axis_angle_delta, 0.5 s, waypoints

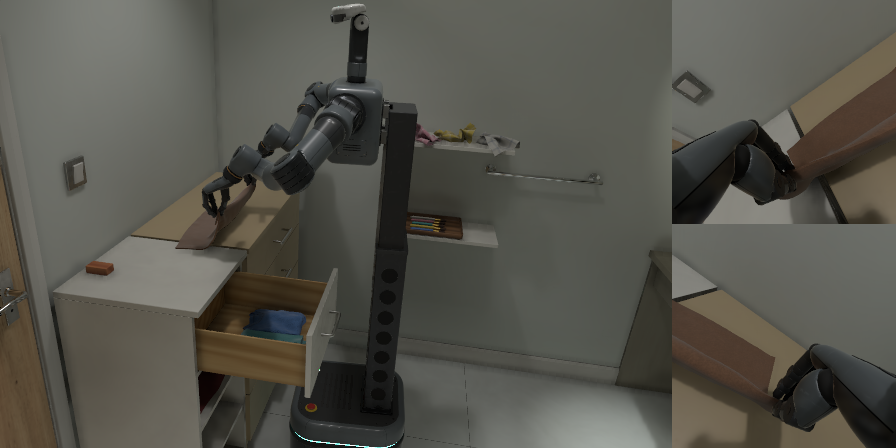R 449 -161 1085, 0 0 -100, 98 -19 0, 2, tips 15 33 124, 24 51 125, 6 52 125, -13 48 121. L 479 176 1086, 0 -1 -100, -100 -2 0, 1, tips 16 -34 124, 24 -52 125, 6 -51 125, -13 -48 121. Base. Camera -30 1776 1735, 6 -92 -38, -99 -9 5

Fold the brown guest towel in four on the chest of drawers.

right position: -1.3 0.1 -0.9; rotation: 0.05 0.99 0.13 0.1; gripper: 0.0; thumb: 0.4 2.2 -0.8; index: -0.1 -1.2 -0.5; middle: 0.0 -0.6 -0.3; ring: 0.1 -0.1 0.0
left position: -1.2 0.1 -0.8; rotation: 0.09 0.99 -0.06 0.1; gripper: 0.0; thumb: 0.3 -2.4 -0.9; index: -0.1 1.5 -0.6; middle: 0.0 0.5 -0.3; ring: 0.0 0.0 0.0
base: 0.0 0.0 0.0
